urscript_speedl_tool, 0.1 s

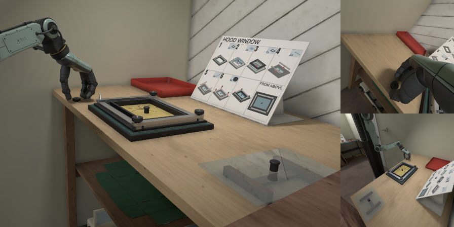R -339 255 1155, 0 100 0, 67 0 75, 41, tips 20 26 149, 27 87 150, 5 85 150, -16 86 146. Base. Camera 283, 1 26 97, 100 -5 0

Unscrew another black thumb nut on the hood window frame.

speedl(in_tool([-0.051, -0.007, -0.197, 0.00, 0.00, 0.00]), a=5)
rq_move(165)
set_thumb([0.000, 0.000, 0.000])
set_index([0.000, 0.000, 0.000])
set_middle([0.000, 0.000, 0.000])
set_ring([0.000, 0.000, 0.000])
set_base([0.000, 0.000, 0.00])
